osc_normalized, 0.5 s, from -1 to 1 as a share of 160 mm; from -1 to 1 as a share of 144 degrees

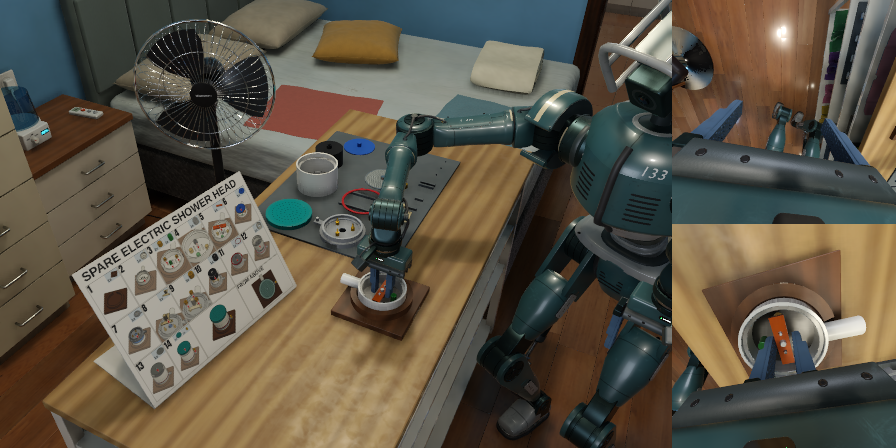R 531 -246 845, 0 -1 -100, 42 -91 1, 23. L 436 276 1037, 0 0 -100, 22 -98 0, 110. Base. Camera 1212 490 1802, -48 -63 -61, -80 60 0

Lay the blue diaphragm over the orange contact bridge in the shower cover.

[-0.048, -0.079, 0.193, 0.000, 0.000, -0.002, 0.58, 0.000, 0.000, 0.000, 0.000, 0.000, 0.000, -1.00, 0.000, 0.000, 0.000]
